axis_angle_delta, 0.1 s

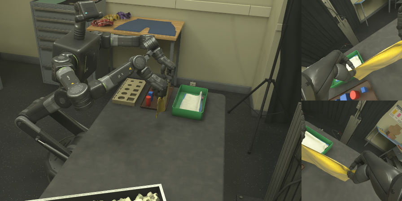R 588 -210 210, 6 13 -99, 100 -1 6, 0, tips 16 35 123, 17 49 123, 7 45 63, -10 43 56, -22 42 51. L 586 -14 209, 6 -12 -99, -100 1 -6, 0, tips 16 -39 123, 17 -54 124, 7 -45 63, -10 -43 56, -22 -42 51. Base. Camera 815 -1442 932, -19 84 -51, 97 24 4

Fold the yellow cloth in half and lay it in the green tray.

right position: 1.1 2.3 0.0; rotation: -0.48 -0.60 -0.64 0.5; thumb: 0.1 1.0 -0.3; index: 0.1 -0.8 -0.3; middle: 0.0 0.0 0.1; ring: 0.0 0.0 0.0; little: 0.0 0.0 0.0
left position: 1.1 2.4 0.0; rotation: -0.54 -0.84 -0.06 0.4; gripper: 0.0; thumb: 0.0 -1.1 -0.4; index: 0.2 1.0 -0.4; middle: 0.0 0.1 0.1; ring: -0.1 0.0 0.0; little: 0.0 0.0 0.0
base: 0.0 0.0 0.0
